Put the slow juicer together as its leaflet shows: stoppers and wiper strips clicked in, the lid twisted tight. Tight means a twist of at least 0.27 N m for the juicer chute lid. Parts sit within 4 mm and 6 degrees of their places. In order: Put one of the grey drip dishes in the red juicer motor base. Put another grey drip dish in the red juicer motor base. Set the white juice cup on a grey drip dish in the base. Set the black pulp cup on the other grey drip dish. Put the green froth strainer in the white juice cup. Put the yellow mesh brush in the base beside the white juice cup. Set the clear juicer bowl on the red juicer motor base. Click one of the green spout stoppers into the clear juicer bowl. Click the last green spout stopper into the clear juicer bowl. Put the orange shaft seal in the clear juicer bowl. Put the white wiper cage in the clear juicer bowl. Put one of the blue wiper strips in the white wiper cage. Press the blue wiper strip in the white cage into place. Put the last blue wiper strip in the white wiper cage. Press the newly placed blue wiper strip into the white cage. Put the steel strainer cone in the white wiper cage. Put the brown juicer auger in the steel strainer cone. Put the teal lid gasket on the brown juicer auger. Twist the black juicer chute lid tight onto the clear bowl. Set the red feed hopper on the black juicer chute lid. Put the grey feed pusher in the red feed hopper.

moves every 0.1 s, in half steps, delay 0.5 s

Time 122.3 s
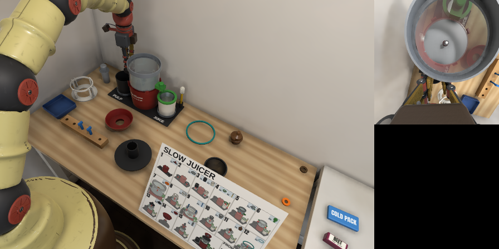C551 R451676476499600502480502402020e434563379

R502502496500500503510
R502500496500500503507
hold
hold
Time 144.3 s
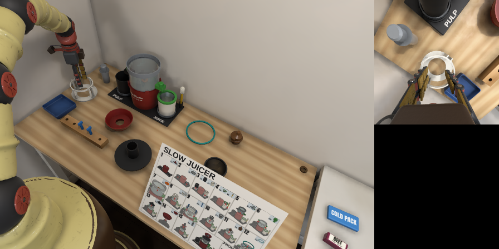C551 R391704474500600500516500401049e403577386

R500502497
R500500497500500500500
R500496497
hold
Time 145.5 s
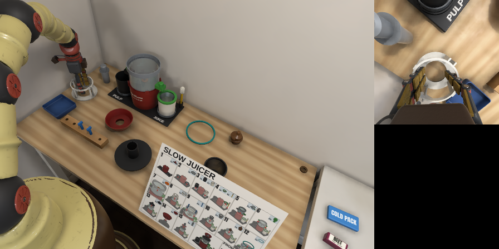C551 R391714474500600500517500401065e403583388

R533410494
R549404493
R562406491
R566410490
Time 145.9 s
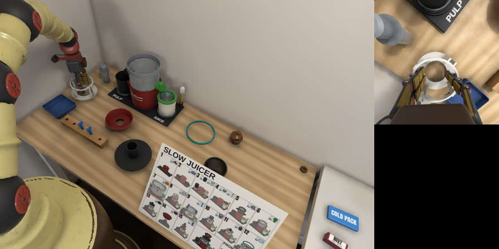C551 R391709474500600500517500401065e403580387

R566410490
R566410490500498500500
R567408492
R566408490
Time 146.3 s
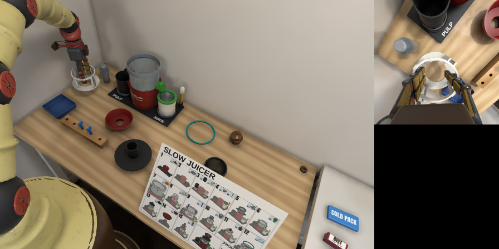C551 R401690472500600501517501401065e409566381

R567408492
R571412489
R575418489
R586440486
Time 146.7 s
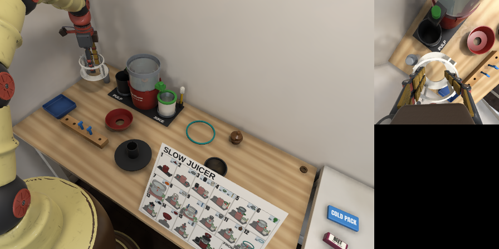C551 R415672470500600501517501402065e417555375

R597464485500498500500
R604484485
R607494485
R603498483
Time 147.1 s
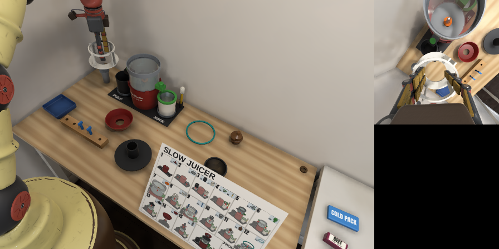C551 R430653469500600501517501402065e423547369

R594498485
R572498488
R550498491
R530498494
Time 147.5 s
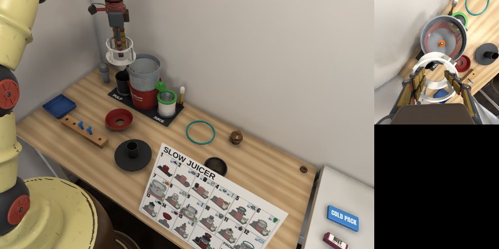C551 R452649466499600501518501402065e433546367

R515500494
hold
hold
hold
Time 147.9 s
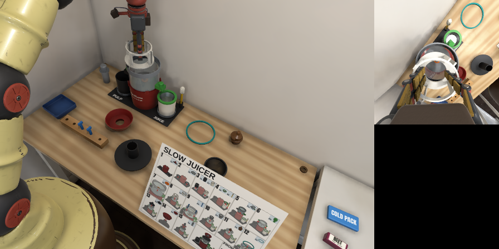C551 R469650464499600501518501402065e441547367

hold
hold
hold
hold
hold
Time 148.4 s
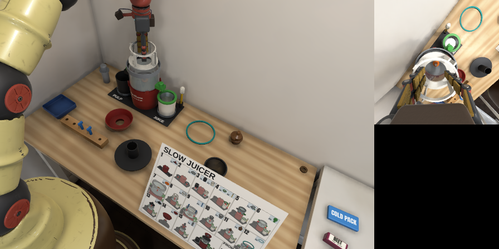C551 R471650463500600501518501402065e442547367

R503510498500498500500
R502524499
R500536497
R500542497
R501554494500500500500
R501564494
R500566497
R500562497
